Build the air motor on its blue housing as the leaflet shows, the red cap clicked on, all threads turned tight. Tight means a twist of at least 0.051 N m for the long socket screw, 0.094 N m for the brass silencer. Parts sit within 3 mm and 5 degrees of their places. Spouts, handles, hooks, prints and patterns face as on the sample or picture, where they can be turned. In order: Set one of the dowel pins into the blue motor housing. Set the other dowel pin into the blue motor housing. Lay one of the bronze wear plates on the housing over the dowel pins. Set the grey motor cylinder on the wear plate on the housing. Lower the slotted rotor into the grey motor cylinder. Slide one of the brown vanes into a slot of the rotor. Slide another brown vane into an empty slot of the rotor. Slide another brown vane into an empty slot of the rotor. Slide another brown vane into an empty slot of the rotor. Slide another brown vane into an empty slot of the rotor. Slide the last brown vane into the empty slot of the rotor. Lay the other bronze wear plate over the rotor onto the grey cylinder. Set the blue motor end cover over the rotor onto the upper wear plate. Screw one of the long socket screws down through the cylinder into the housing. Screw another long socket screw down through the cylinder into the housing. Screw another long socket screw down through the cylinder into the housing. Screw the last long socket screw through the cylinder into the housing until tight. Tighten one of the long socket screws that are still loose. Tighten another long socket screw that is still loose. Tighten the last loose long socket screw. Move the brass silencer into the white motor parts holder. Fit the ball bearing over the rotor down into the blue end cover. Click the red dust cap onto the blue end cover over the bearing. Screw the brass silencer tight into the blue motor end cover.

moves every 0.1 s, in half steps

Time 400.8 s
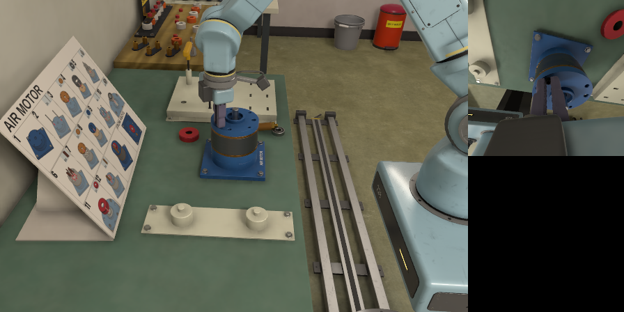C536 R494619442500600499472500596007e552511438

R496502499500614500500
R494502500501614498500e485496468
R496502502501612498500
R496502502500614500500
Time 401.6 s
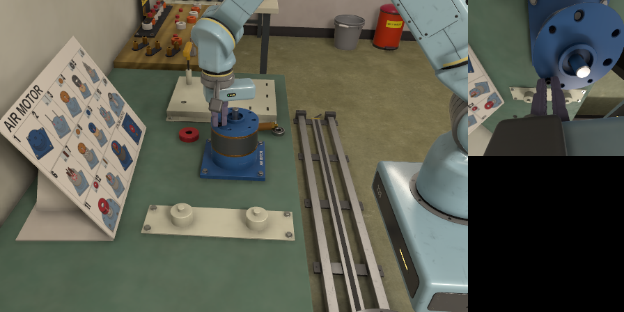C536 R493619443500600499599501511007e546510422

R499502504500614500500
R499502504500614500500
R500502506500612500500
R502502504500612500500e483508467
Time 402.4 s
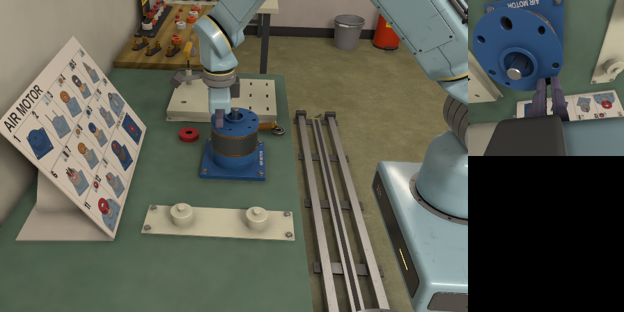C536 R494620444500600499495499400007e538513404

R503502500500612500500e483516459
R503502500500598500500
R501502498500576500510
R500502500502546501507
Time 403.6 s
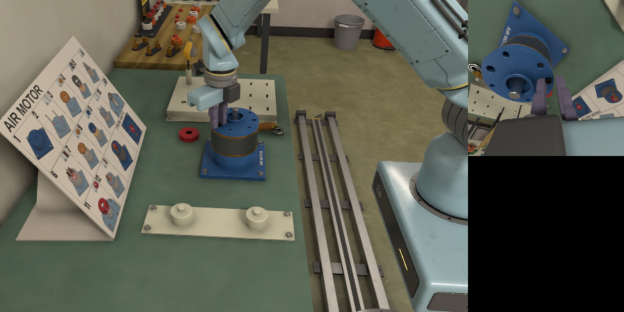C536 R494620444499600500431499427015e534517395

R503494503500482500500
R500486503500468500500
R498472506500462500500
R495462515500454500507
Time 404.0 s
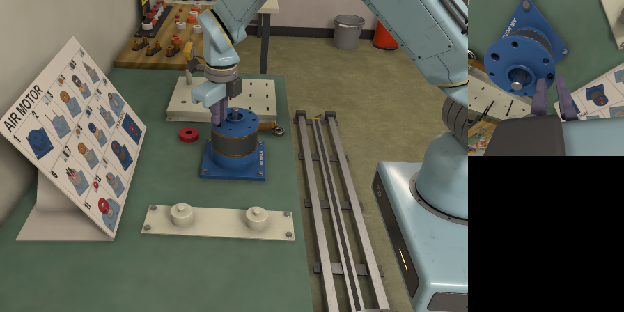C536 R495616445499600500448499415014e537514398

R491478537500436500500
R489500562500418500500
R487514570500410500500
R488514569500408500500
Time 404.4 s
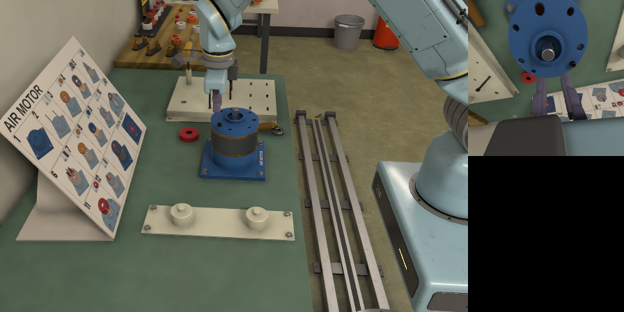C536 R492615456499600500503500400022e538514411

R488514569500406500500e503516582
R487514570500408500500e506520582
R487512570500410500500
R487514570500406500500
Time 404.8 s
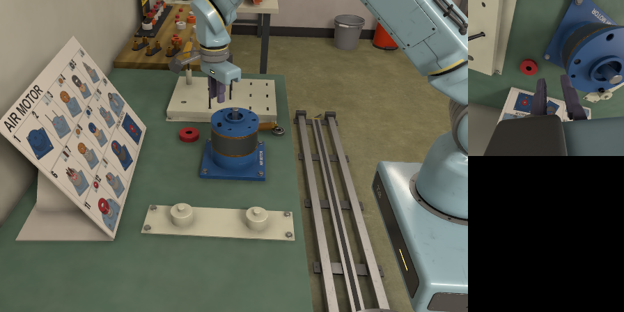C536 R489617472500600499568500427022e539518428

R488514569500408500500
R488514569502408501500
R487514570502408501500
R487514570500406500500
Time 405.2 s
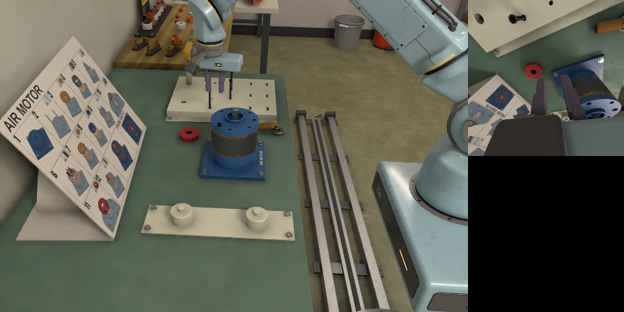C536 R486620487499600500599501488022e540526444

R488514569500408500500
R489512565500414500500
R490510555500428500500
R492508540500446500500
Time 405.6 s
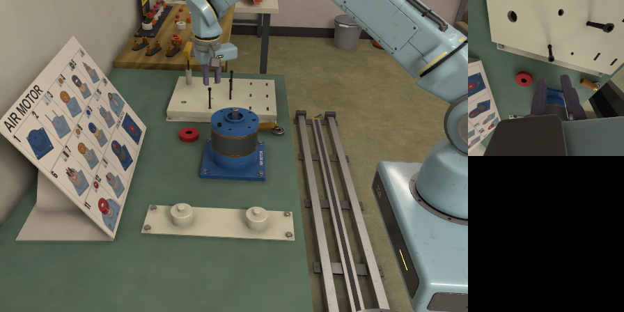C536 R484623502500600499587501550022e542536457

R495506524502466501500
R497502516502480501500
R499502507500490500500
hold
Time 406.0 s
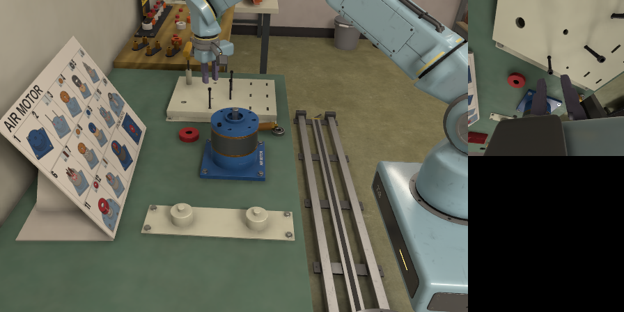C536 R483624506499600500576501565022e542539460

hold
hold
hold
R500516500
R500532500
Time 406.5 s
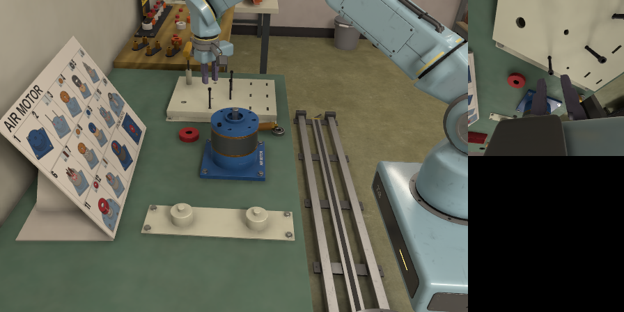C536 R483625505499600500576501565022e542540460

R502532501
R504520501
R504508501
R502502501
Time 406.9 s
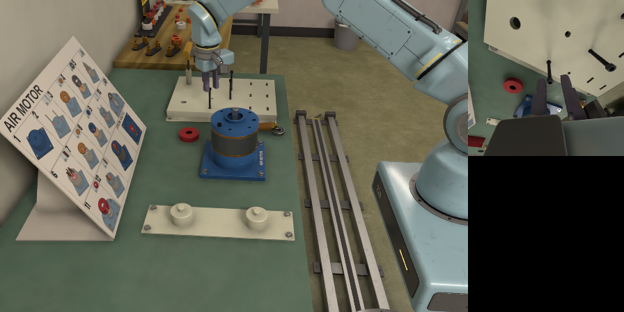C536 R484630506499600500576501565022e541542461

hold
R500500500500500500478
hold
R500500500
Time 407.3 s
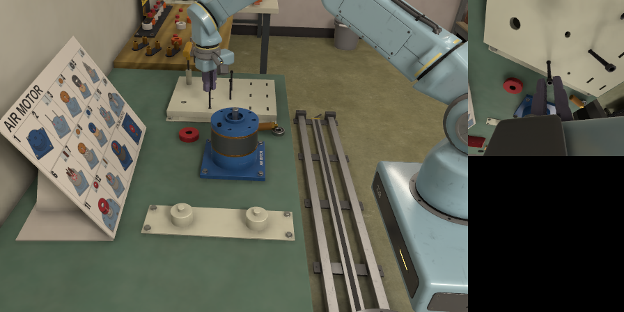C536 R484630506499600500576501565009e541542461

hold
hold
hold
hold
hold
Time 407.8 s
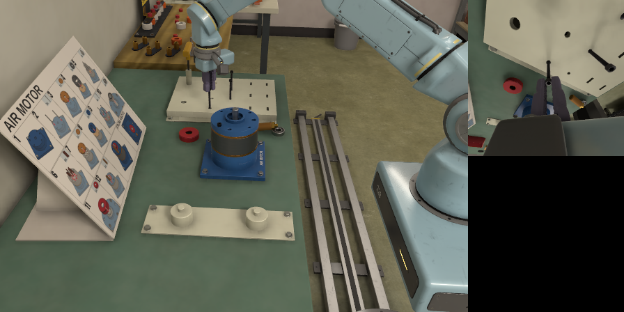C536 R484630506499600500576501565008e541542461

R500482500
R501464498500496500500
R508462488500474500500
R514470478500450500500
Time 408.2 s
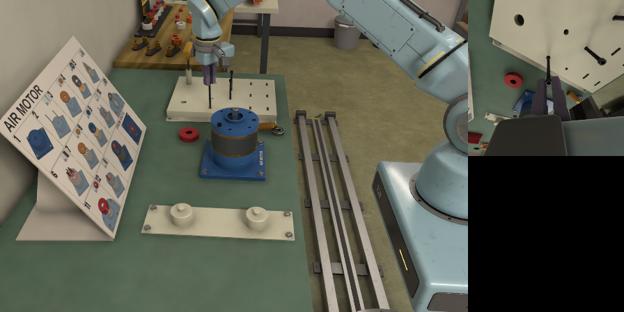C536 R484624505499600500570501571008e543538460

R520470467500430500500
R524470460500416500500e541452501
R525470456500408500500e544452501
R525470458500410500500
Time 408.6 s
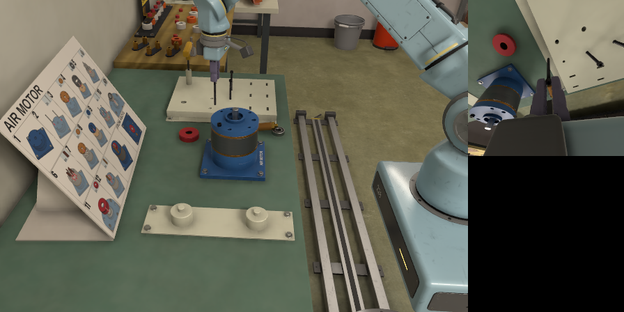C536 R489618497499600500517500599008e551528459

R525470458500408500500
R525470458500410500500
R525470458498410499500
R525470458498408499500
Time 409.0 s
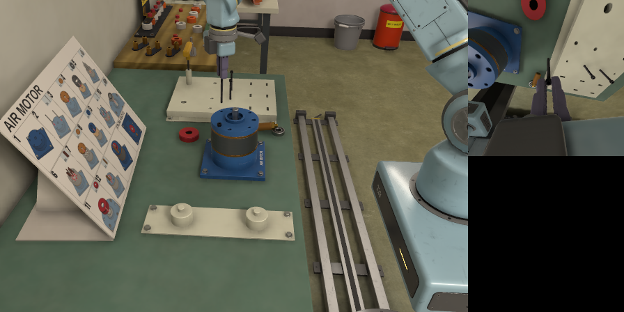C536 R495611487499600500449500586008e560519458

R525472458500408500500
R527470457499408502500
R527470457500408500500
R525470458500408500500
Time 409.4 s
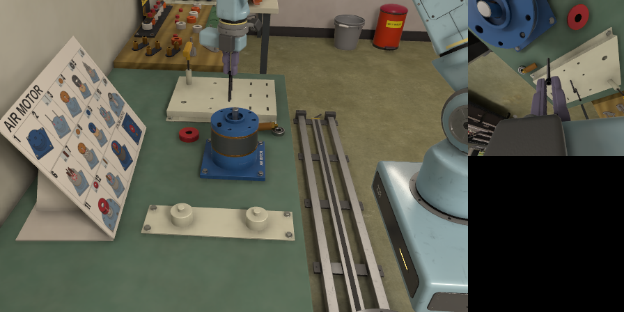C536 R501604478499600500405499532008e568512456

R523470459498408499500e540480500
R524472460498410499500
R525472458500410500500
R527470457500410500500
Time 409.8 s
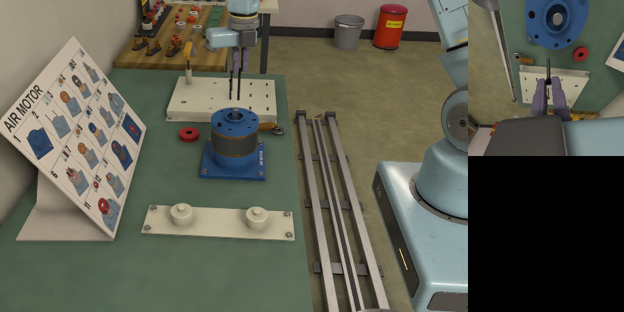C536 R506598468499600500407499464008e577507455

R525470458500410500500
R521478463498418499500
R515496473498442499500
R509514487498470499500
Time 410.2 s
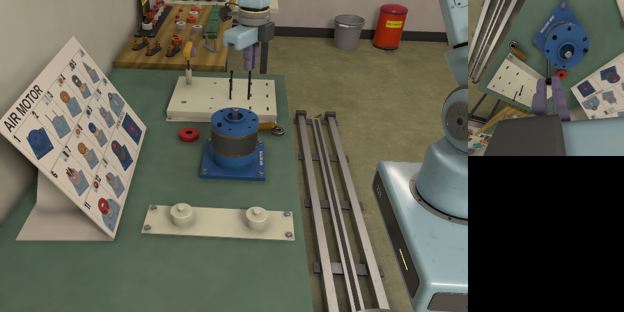C536 R511594460499600500443499418008e583504453

R504518495500486500500
R501514498
R500508500
hold
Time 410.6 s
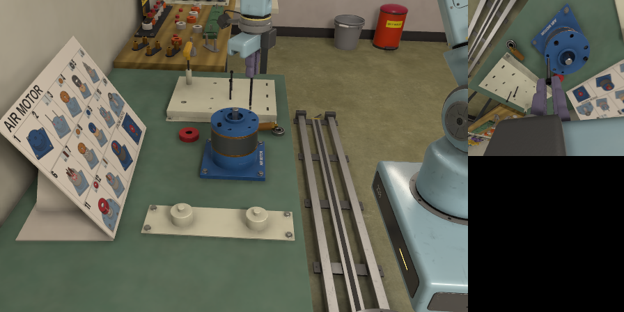C536 R512597460499600500448499415008e583504454

hold
hold
hold
R500514500
R500526500503500500500
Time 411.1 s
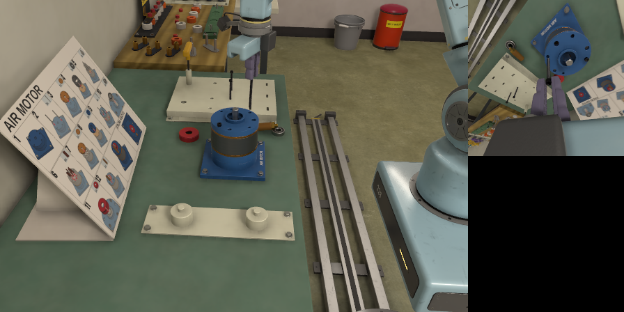C536 R512599460499600500448500415008e582505455

R499526502
R500520500501500498500
R500512500
hold
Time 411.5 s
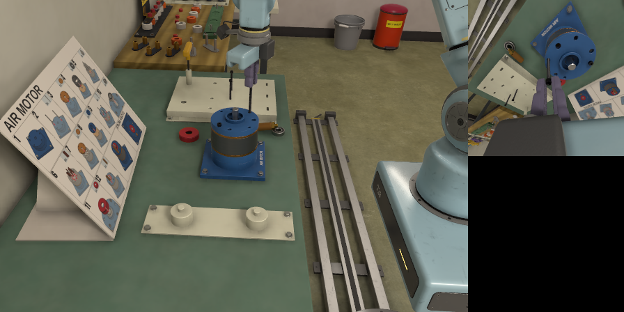C536 R511603460500600501448501415008e580506456

hold
hold
R500516500502490501500
R500534500502480501500e492520522
R500546500500474500500
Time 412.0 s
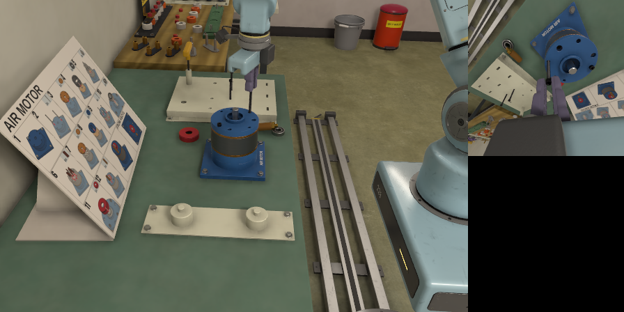C536 R512606460500600502455502411008e579508458

R499550502500470500500
R498548499500472500500
R498542499500476500500
R500532500500486500500
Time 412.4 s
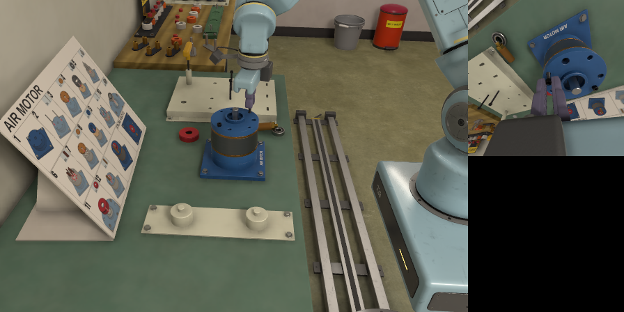C536 R511617460499600502474502403008e575514463

R500520500500494500500
R500510500
hold
hold
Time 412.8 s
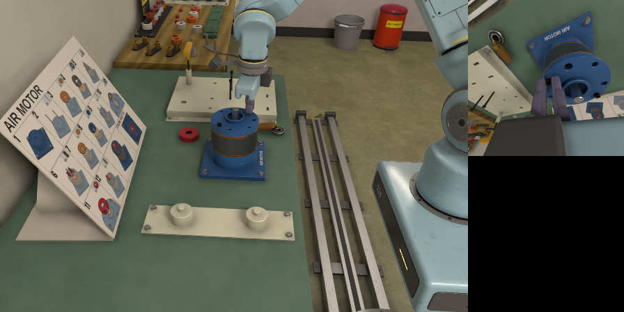C536 R511619460499600502477502403008e574516464

R501502498500526500500
R501504498499554502500
R503504497499578502500
R503504497499596502500
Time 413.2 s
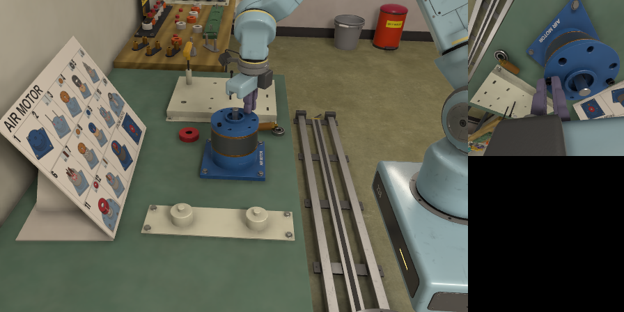C536 R512619460499600501437501423008e573514461

R503504497500606503500
R501504496500608503500
R501504496500608503500
R500504494499612502500e482488472
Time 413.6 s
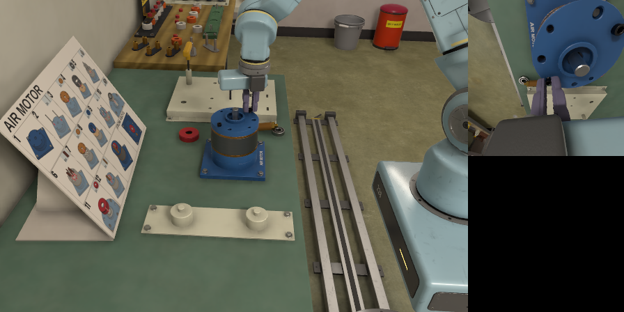C536 R512619459499600502400499493008e570510454

R500504494499612502500
R498504493500612503500
R497504495502612501500
R497504495499614502500
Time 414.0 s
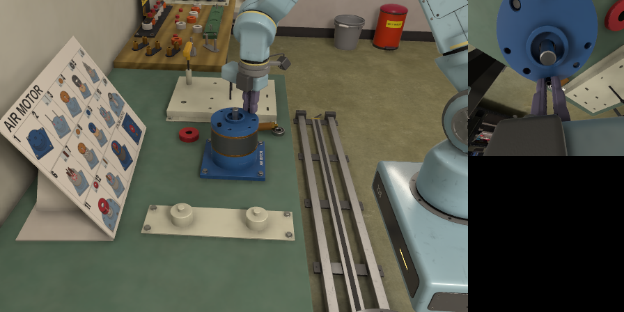C536 R512619458499600502429498571008e566507447

R495504496499616502500
R494504498500616503500
R494504498500618503500
R493504499500620503500
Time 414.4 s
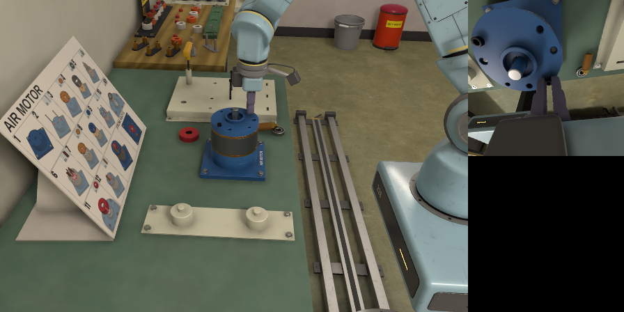C536 R511619458499600502509498600008e561506439

R493502499499620502500e478500473
R494502500497618503500
R493504502499618504500
R495504503500618503500
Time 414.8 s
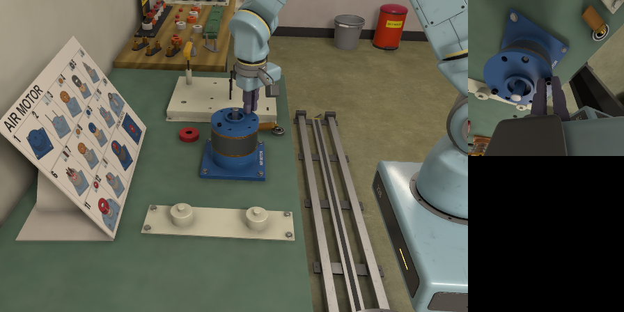C536 R510619458499600502583500556008e556505433

R495504503499618502500
R496504505499616502500
R497504503500618503500
R499504504499618504500
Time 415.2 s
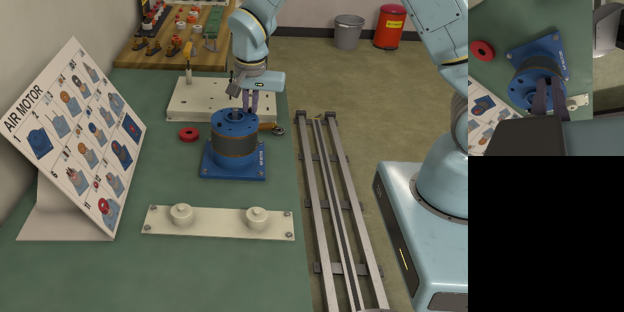C536 R510620459500600502596501471008e551506425

R499504504499618504500
R502504504500618503500
R503504503500618503500
R503504503500616503500
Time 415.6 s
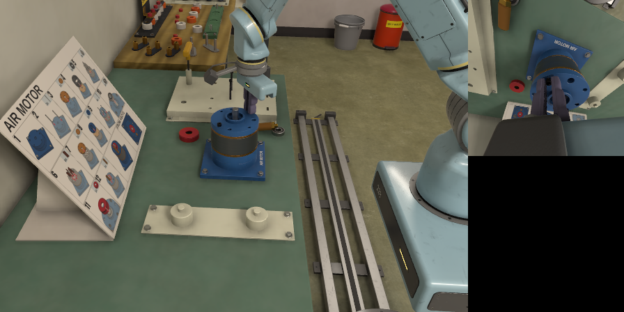C536 R511620460500600502539502408008e546508417

R503504500500620503500e476514466
R503504500500618503500
R504504498499618504500
R503504497500618503500
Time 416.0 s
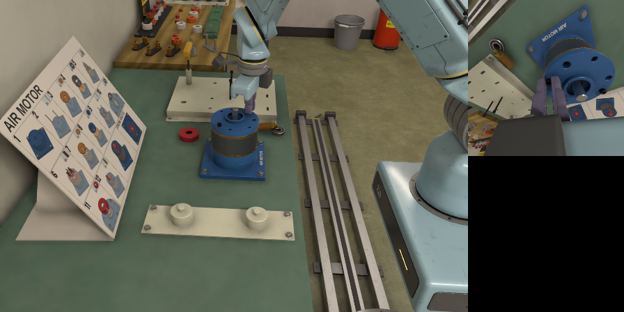C536 R511620460499600502453501412008e540511409

R503504497500608503500
R501504496500584503500
R500504497500556503510
R500504497500526500506
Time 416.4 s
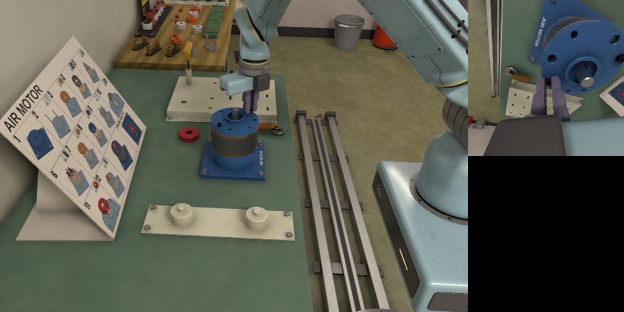C536 R512620460499600502414500449011e535516401

hold
hold
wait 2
R499500502497476500500
R500500503494446500500
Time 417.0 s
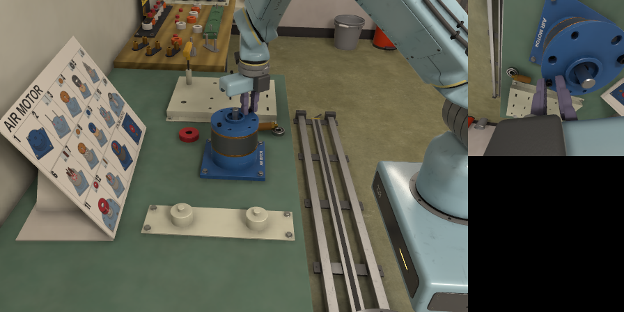C536 R512620460500600501418501443014e535516402

R498498506497418500500
R496498505500396500500
R493498502500386500500
R493498502500386500500e532480549
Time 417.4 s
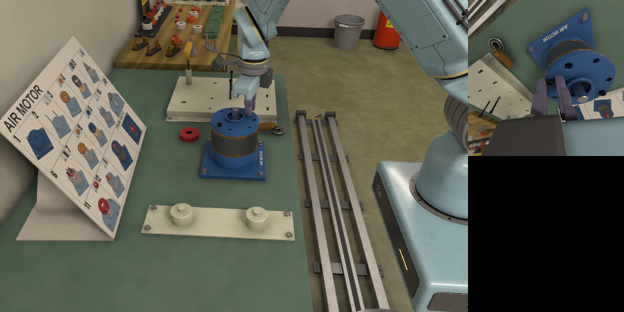C536 R511620460500600500478500402014e541511411

R493498502500386500500
R493498499498384499500
R494500495498386499500
R494498495499386502500
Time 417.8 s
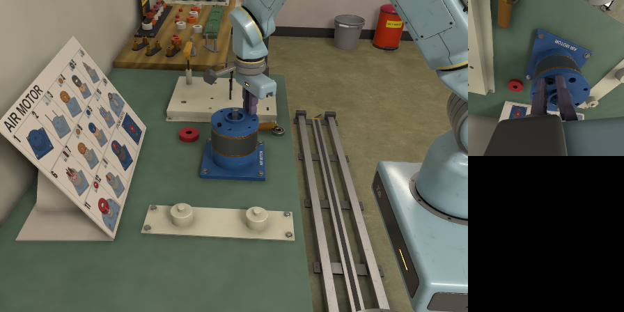C536 R510620460500600500561500421014e547508420

R495498496500384500500
R497500495500386500500
R498500493500386500500
R501500493500386500500
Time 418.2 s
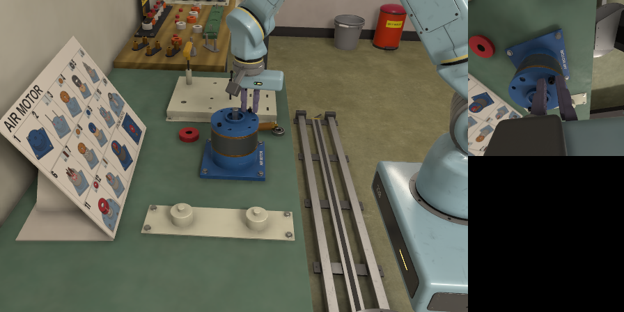C536 R509619459499600500600501497014e552506427

R502500491500386500500
R504502493500386500500
R505500494500386500500
R505500497500386500500
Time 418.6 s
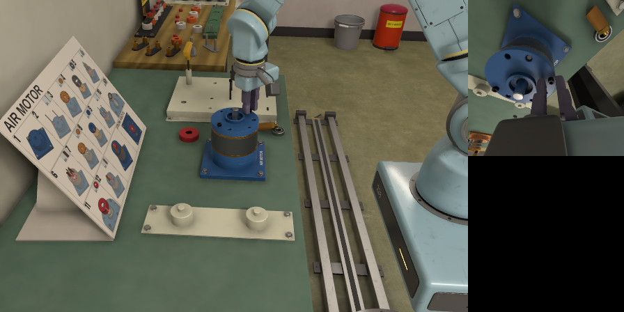C536 R510619457499600500565501576014e557506434

R507500498500386500500e527502539
R507500498500384500500
R507500501500386500500
R507500501500386500500
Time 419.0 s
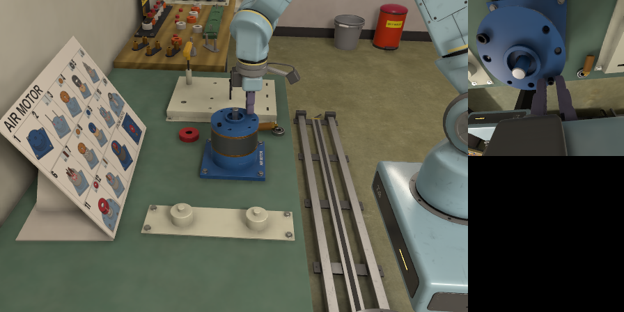C536 R511619457500600500483500598014e562506442

R507502504500386500500
R507500504500386500500
R505500504500388500500
R503500505499388502500
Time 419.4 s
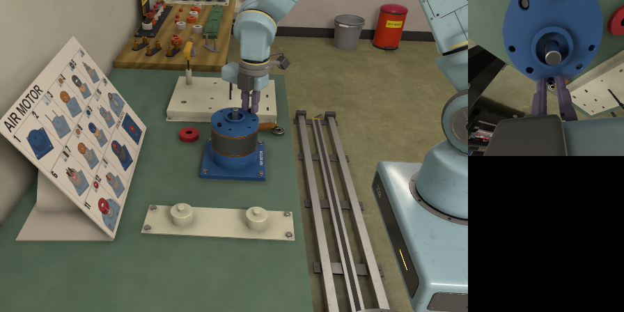C536 R513619458500600500413500549014e567508449

R502502507499392502500
R501500508500392500500
R498500506500394500500
R498500506500394500500e518520540
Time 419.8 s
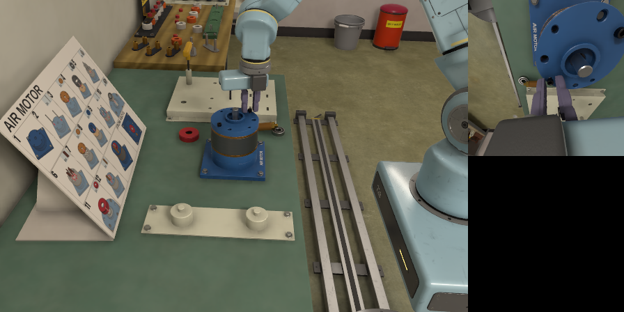C536 R513619459499600500405499469014e572511457

R498500506500394500500
R496502505498394499500e527542560
R494502500498404499500e532560576
R495500503500424500500e524544552
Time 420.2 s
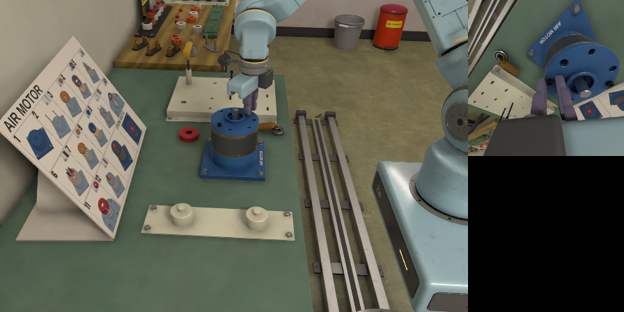C536 R512619460500600499454499411014e577520469

R494500498502448501486
R497500495500478500500
hold
hold
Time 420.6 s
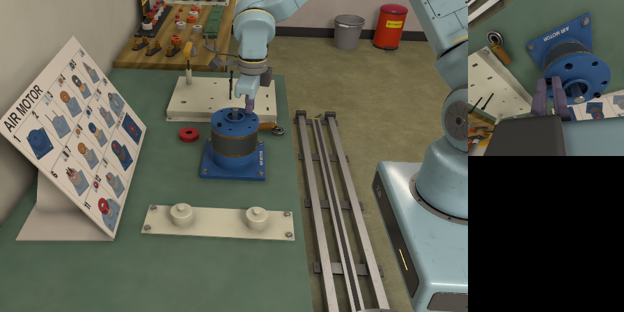C536 R511619460500600500476500403009e578522472

hold
hold
R500500500500500500500
hold
hold
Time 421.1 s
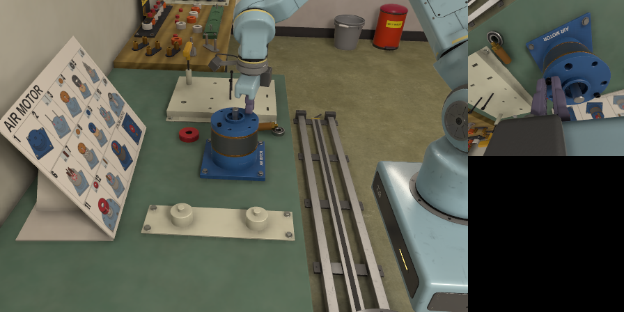C536 R511619460500600500476500403008e578522472

R501500498500526500500
R503500497500552500500
R503500497500576500500e481464457
R504500495500594500500e466446429
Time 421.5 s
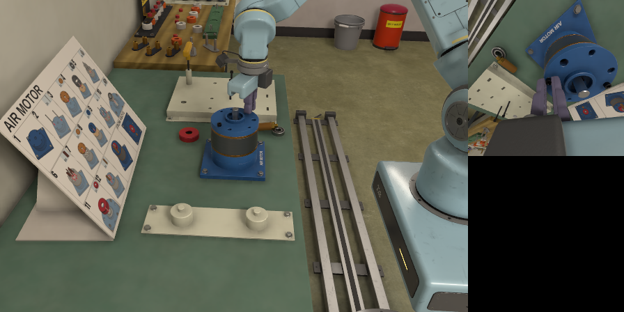C536 R512619460500600499443499418008e576518467

R504500495500604500500
R502500494500606500500
R502500494500608500500
R500500494500610500500
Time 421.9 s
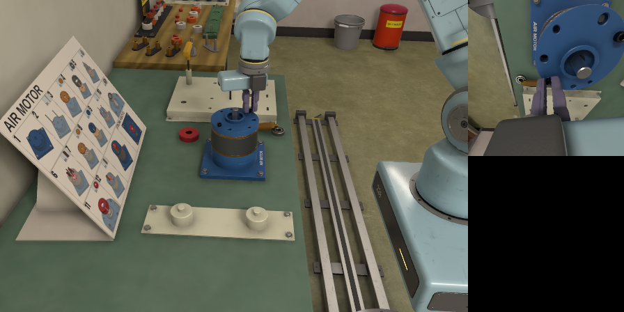C536 R512619459499600500401499484008e571511457

R500500494500610500500
R498500493500614500500
R497500495500614500500
R497500495500614500500
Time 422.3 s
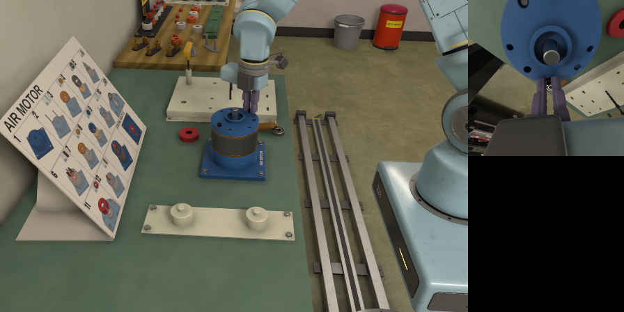C536 R512619458499600500423500564008e567508449

R495500496500616500500
R494500498500614500500
R494500498500616500500
R493500499500616500500
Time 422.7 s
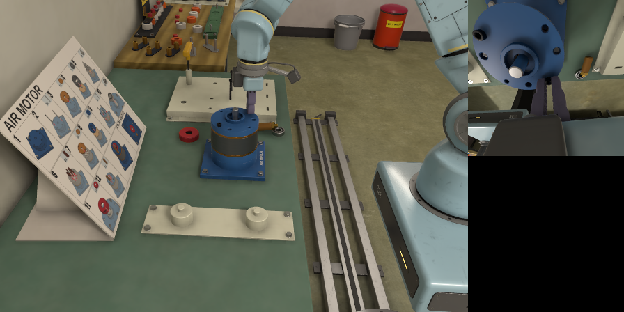C536 R511619458499600500501500600008e562506441

R494500500500616500500
R494500500500616500500
R496500502500618500500
R495500503498614499500
